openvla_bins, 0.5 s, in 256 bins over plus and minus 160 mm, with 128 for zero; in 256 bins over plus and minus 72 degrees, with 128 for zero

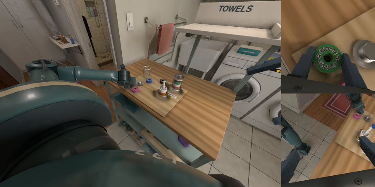R 267 -3 198, -72 25 64, 11 -88 46, 110. L -87 -69 681, -1 8 100, 100 -1 1, 48. Base. Camera 437, 0 -74 -68

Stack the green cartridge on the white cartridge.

128 128 128 128 128 128 255 136 115 111 128 129 129 98 128 128 128
